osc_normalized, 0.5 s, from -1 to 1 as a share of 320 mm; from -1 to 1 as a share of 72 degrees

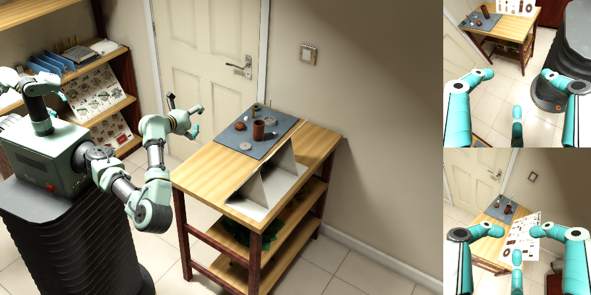R 314 -438 1300, 91 -8 -40, -11 -99 -4, 45, tips 0 -31 133, 26 15 132, -26 15 132. L 301 277 1131, 26 -72 -64, -79 -54 29, 90, tips 0 53 147, 46 -26 147, -46 -26 147. Base. Camera -740 -1115 2183, 68 37 -63, 46 -89 -2

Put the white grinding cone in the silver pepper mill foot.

[0.001, 0.001, 0.000, 0.000, 0.000, 0.000, 0.36, 0.000, 0.000, 0.000, 0.000, 0.000, 0.000, 0.000, 0.000, 0.000, 0.000, 0.000, 0.000, 0.000, 0.000, 0.000, -0.27, 0.000, 0.000, 0.000, 0.000, 0.000, 0.000, 0.000, 0.000, 0.000, 0.140, 0.292, -0.061]
